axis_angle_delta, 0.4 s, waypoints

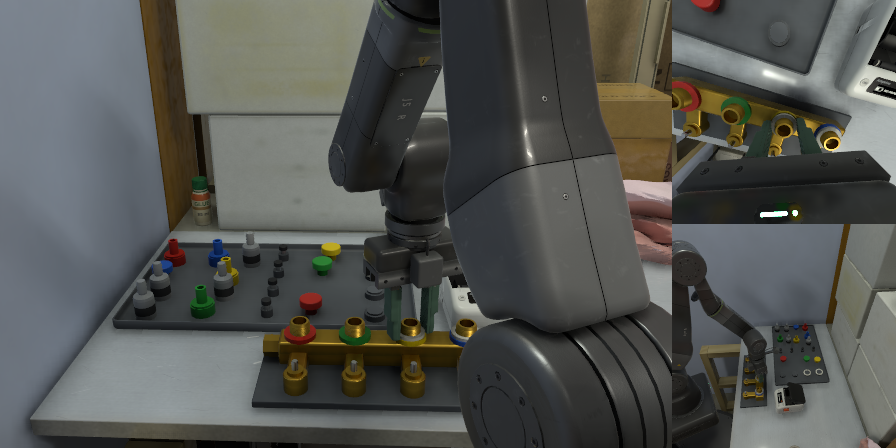R 395 -47 814, 0 0 -100, 1 -100 0, 35. Base. Camera -186 249 1228, 87 -30 -39, -33 -94 -1

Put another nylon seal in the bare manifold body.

position: 0.1 0.0 0.1; rotation: 0.24 -0.30 -0.92 0.5; gripper: 4.7
base: -0.1 0.0 0.0
